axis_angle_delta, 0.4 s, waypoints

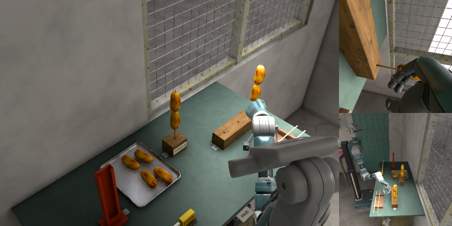R 355 -687 981, -19 -81 -55, 96 -28 8, 16, tips 15 32 125, 24 63 126, 7 63 125, -10 41 66, -21 39 59. Base. Camera 20 372 1930, 45 -59 -67, -80 -60 0

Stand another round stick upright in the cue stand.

position: -5.2 -0.2 -3.4; rotation: 0.98 -0.17 0.14 25.8; gripper: 1.7; thumb: 0.0 -0.1 0.0; index: 0.0 0.0 0.0; middle: 0.0 0.0 0.0; ring: 0.0 0.0 0.0; little: 0.0 0.0 0.0
base: 0.0 0.0 0.0
